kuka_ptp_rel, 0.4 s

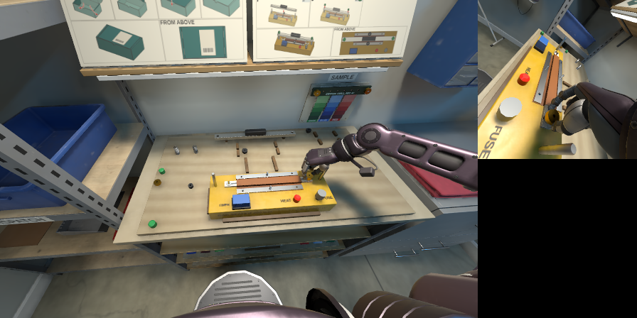R joints 102 77 -114 107 119 -52 -54, 423 -264 107, 0 0 -100, 33 94 0, 4, tips 3 27 104, 24 51 106, 6 38 58, -9 35 52, -18 34 47. Torso joints 684. Base. Camera 129 -9 542, 66 -4 -75, -7 -100 0

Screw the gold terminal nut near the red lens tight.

GRIP(0.0)
SET_thumb({thumb_x 4.6, thumb_y 0.4, thumb_z -2.5})
SET_index({index_x -2.9, index_y 0.3, index_z -0.4})
